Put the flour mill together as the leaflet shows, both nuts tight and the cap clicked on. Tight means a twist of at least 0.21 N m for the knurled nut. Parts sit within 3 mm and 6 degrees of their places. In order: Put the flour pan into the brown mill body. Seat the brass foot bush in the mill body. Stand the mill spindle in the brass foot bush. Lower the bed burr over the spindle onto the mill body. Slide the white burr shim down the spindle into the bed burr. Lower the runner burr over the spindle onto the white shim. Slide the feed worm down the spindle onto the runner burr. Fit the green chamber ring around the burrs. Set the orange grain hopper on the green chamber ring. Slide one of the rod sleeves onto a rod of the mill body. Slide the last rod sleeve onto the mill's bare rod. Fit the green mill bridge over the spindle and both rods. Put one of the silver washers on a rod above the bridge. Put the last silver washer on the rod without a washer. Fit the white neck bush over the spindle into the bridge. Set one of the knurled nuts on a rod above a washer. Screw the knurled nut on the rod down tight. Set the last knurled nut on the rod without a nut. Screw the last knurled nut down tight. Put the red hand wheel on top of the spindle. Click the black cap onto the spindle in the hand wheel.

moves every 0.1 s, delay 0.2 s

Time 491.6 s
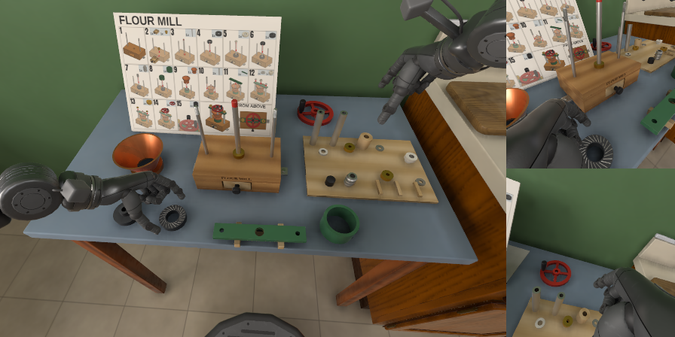C552 R564572349475596508532500595072t515487623i515606624m506544574r490540566l478539560e624532265 L454614310550584478460500408048t515496624i515411625m506456574r490460566l479461560e364559245 E504545

L500508499
hold
hold
Lt500497500i500504500
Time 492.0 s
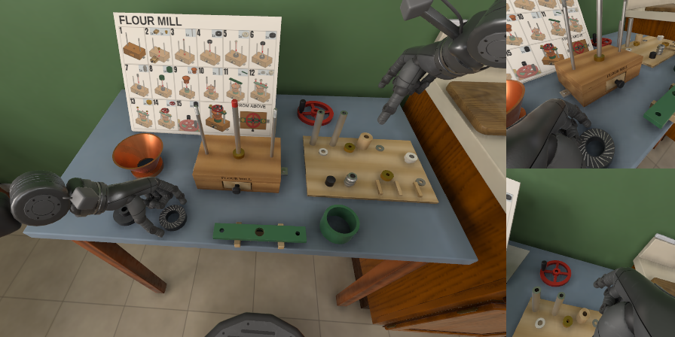C552 R564572349475596508532500595072t515487623i515606624m506544574r490540566l478539560e624532265 L454619310550584478460500408046t515495624i515412625m506456574r490460566l479461560e365561246 E504545

Lt500495500i500506500
Li500506500
Lt500496500i500506500
Lt500496500i500505500
Lt500496500i500505500
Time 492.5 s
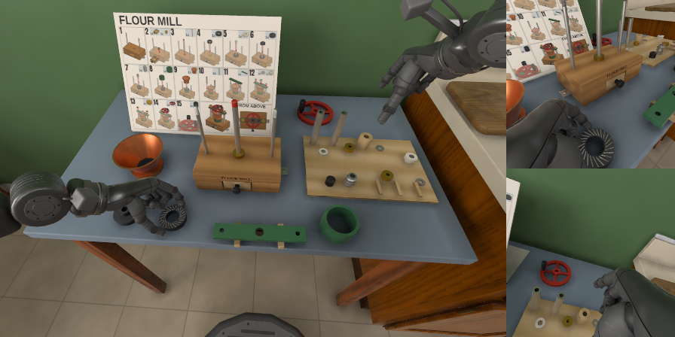C552 R564572349475596508532500595072t515487623i515606624m506544574r490540566l478539560e624532265 L454619310550584478460500408038t515490624i516418625m506456574r490460566l479461560e364561246 E504545

Lt500496500i500499500
Lt500498500i500503500
Lt500491499i500510499m500500498r500500498l500500498
Lt501485499i501517498m500500497r500500497
Lt501484498i502517497m500500497r500500497l500500497
Lt501482498i502519497m500500497r500500497
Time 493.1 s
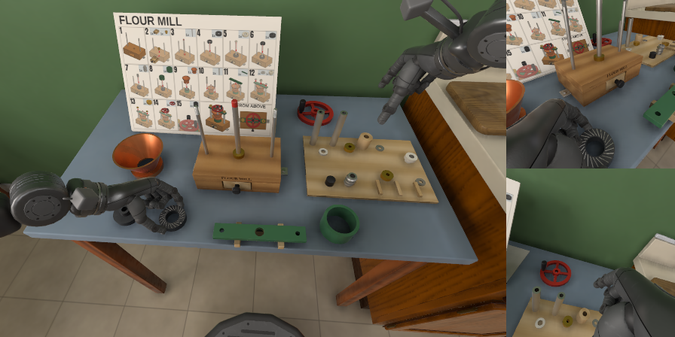C552 R564572349475596508532500595072t515487623i515606624m506544574r490540566l478539560e624532265 L454619310550584478460500408033t515487624i515422625m506456573r490460565l479461559e364561246 E504545

Lt501482497m500500497r500500497l501500498
Lm500500497r500500497l501499498
Lm500500497r500500497l501499498
Lm500500497l500500498
L500495500m500500497r500499497l500500498
L500488500
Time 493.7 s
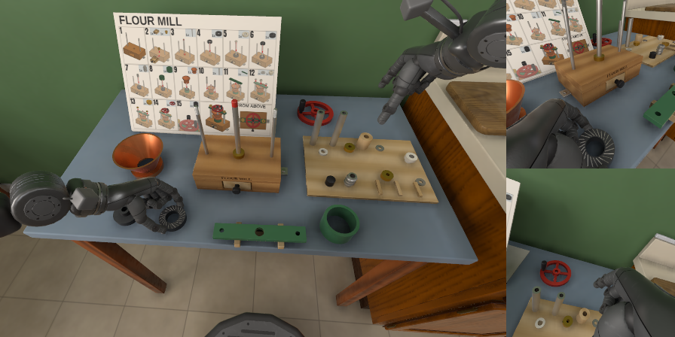C552 R564572349475596508532500595072t515487623i515606624m506544574r490540566l478539560e624532265 L454619310550584478460500408032t515486624i515422625m506456567r490460559l479460554e364561246 E504545

L501477502500498500500m500500497l500499498
L503469505500494500500
L504461511500489500500m500499498r499499499
L506455517500483500500
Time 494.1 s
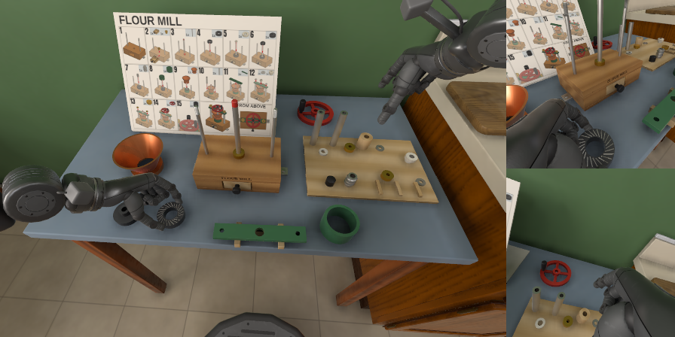C552 R564572349475596508532500595072t515487623i515606624m506544574r490540566l478539560e624532265 L454614310550584479461500408032t515486624i515422625m506456564r491459557l479459552e364560245 E504545

L507450521500480500500
L509449522501478500500r500498499l500499499
L508449522500478500500e507509527
L508448522500478500500
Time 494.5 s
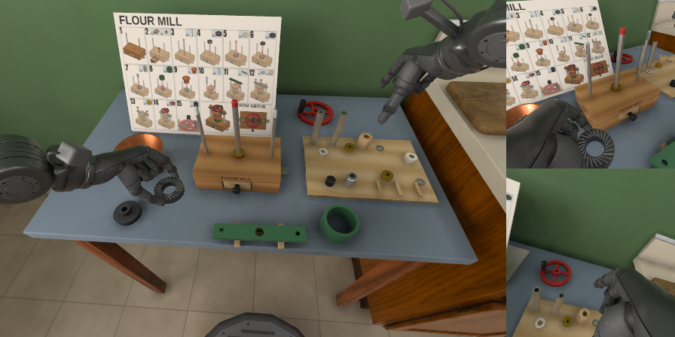C552 R564572349475596508532500595072t515487623i515606624m506544574r490540566l478539560e624532265 L456595318554584492485500401032t515486624i515422625m506455562r490458556l478459551e365559249 E504545

L508448522500478500500
L509449522500478500500
L509449522500478500500
L509449522500478500500
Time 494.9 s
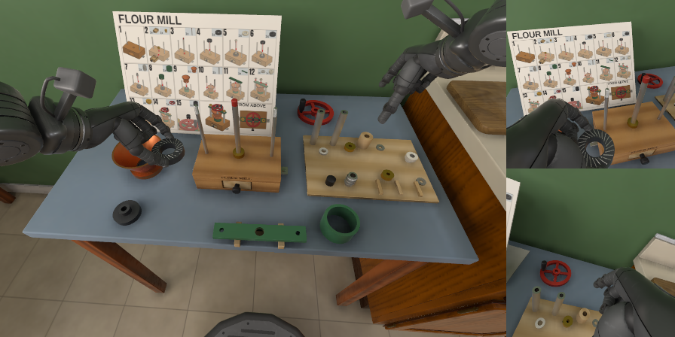C552 R564572349475596508532500595072t515487623i515606624m506544574r490540566l478539560e624532265 L459576327554584507514500401032t515486624i515423625m506455562r490457556l478458551e371563264 E504545

L510450521500478500500
L511452521500478500500
L515459518500478500500e540470546
L520469515500478500500e539462538
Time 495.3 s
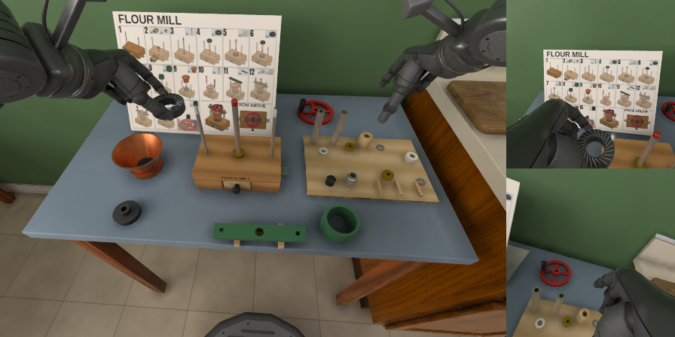C552 R564572349475596508532500595072t515487623i515606624m506544574r490540566l478539560e624532265 L462560335551584521538500408032t515486624i515423625m506455562r490457556l478458551e380561280 E504545

L528482511500478501500e540458533
L534495508500478501500e542461529
L541507504500478500500e548463527
L545516501501479500500e552466524
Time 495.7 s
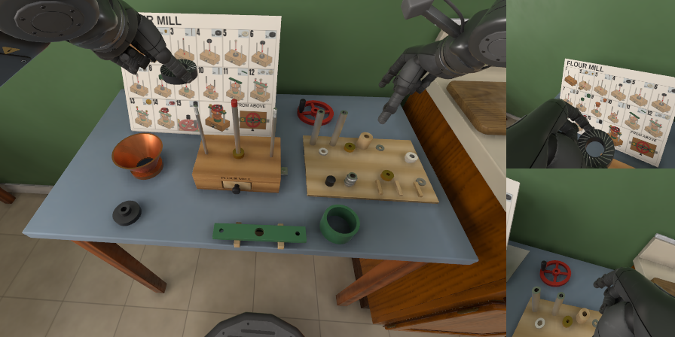C552 R564572349475596508532500595072t515487623i515606624m506544574r490540566l478539560e624532265 L472550342541584535565500424032t515486624i515423625m506455562r490457556l478458551e398544298 E504545

L542521499500481500500e551470519
L535520499500484500500e546474513
L523517499500489499500e531483507
L512516498500494500500e517492504
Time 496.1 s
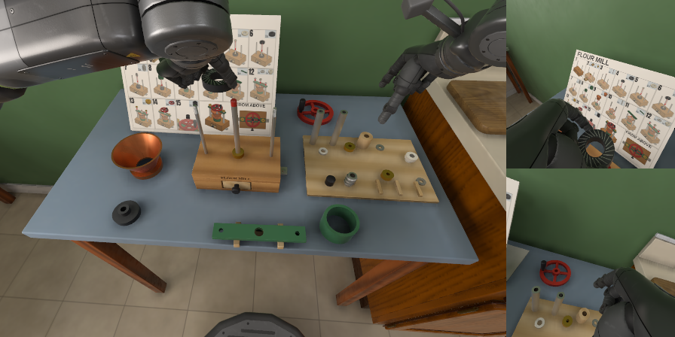C552 R564572349475596508532500595072t515487623i515606624m506544574r490540566l478539560e624532265 L485556343532584544581500441032t515486624i515423625m506455562r490457556l478458551e413535305 E504545

Re500498499 L502511498e506498501
L499506498500500500500e501499500
Le499498499
hold
